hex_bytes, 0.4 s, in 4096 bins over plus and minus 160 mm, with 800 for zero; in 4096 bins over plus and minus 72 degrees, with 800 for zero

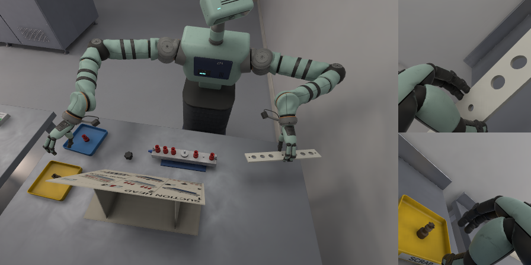R -495 646 364, -25 91 -34, -53 -42 -74, 42, tips 13 12 104, 20 66 105, 5 66 105. L 360 611 346, 3 93 -37, -8 37 92, 42, tips 13 -12 104, 20 -67 105, 5 -67 105. Base. Camera 1611, 5 81 58, 100 -6 0

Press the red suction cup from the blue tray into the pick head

6A63D16067F57E38407BA800800800800800800800800800800800800800800800AA6800800800800800800800800800800800800
